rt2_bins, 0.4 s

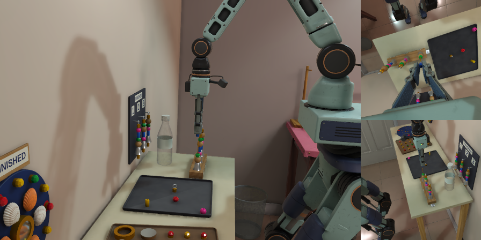R 449 -39 182, 0 1 -100, 0 100 1, 11. Base. Camera 341 1151 499, 14 -96 -24, -99 -15 4

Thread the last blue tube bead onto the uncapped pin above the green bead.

0 126 128 117 128 128 128 255 128 128 128
